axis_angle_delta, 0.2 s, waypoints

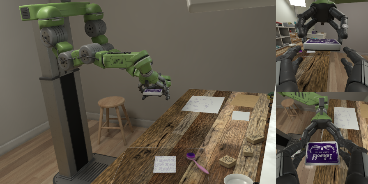R 627 -115 214, -12 67 -73, 98 17 0, 84, tips 18 -50 146, 18 50 147, -18 54 146, -18 -53 146. L 624 -96 167, 17 -98 0, -98 -17 0, 114, tips 18 65 146, 18 -65 147, -18 -65 147, -18 65 147. Camera 1193 -1327 627, -46 84 -31, 89 45 -9

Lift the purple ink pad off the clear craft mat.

right position: 0.0 0.0 0.0; rotation: 0.49 -0.19 -0.85 0.1; gripper: 8.4; index: 0.0 0.0 0.0; middle: 0.0 -3.3 -0.3; ring: 0.0 3.2 -0.3
left position: 0.1 -0.6 0.0; rotation: 0.25 0.05 0.97 0.2; gripper: 11.4; index: 0.0 0.0 0.0; middle: 0.0 0.0 0.0; ring: 0.0 0.0 0.0
